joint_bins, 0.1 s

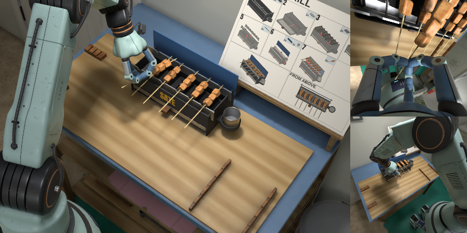R joints -21 35 95 -26 62 143, 454 92 169, -11 -42 -90, -24 -87 43, 0, tips 0 -9 132, 6 3 132, -6 4 132. Torso joints 281. Base. Camera -260 -525 1242, 49 34 -80, 58 -82 0

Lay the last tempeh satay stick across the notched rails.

123 134 120 125 129 122 0 128 128 128 128 128 128 128 128 128 128 128 128 128
